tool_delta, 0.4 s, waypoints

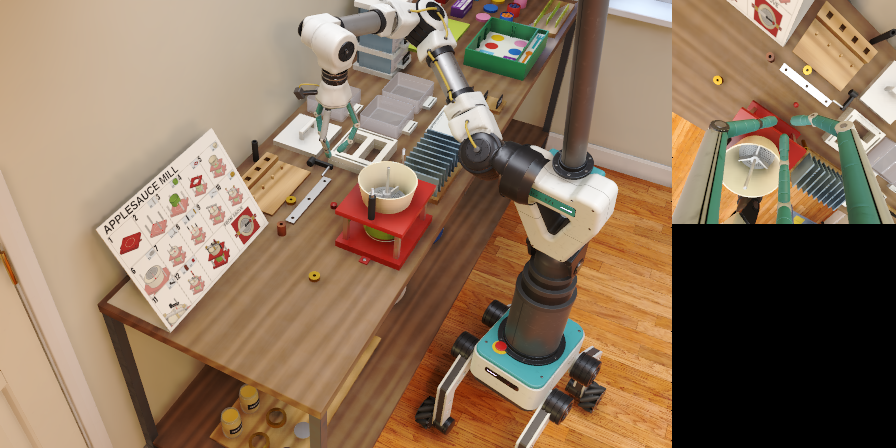R -6 1102 1435, -3 100 1, 38 0 93, 24, tips 0 -19 199, 16 9 199, -16 10 199. Base. Camera 2119, 0 69 73, 100 0 0

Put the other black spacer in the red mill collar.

R635569571506510450504t500498500i502501500m498501500 B500500500
